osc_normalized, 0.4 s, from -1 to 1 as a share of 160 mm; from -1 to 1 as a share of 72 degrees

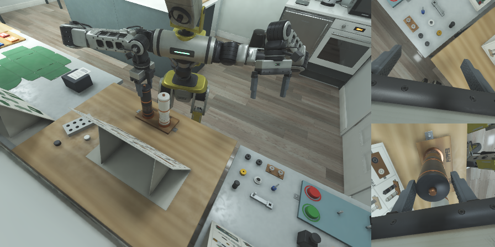R 292 -129 181, 0 0 -100, -96 30 0, 62. L 337 373 304, 45 16 -88, 34 -94 0, 110. Base. Camera 901 140 704, -65 -7 -75, -19 98 7

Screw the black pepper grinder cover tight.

[-0.003, 0.001, 0.003, -0.007, -0.003, 0.684, -0.14, 0.000, 0.000, 0.000, 0.000, 0.000, 0.000, -1.00, 0.000, 0.000, 0.000]
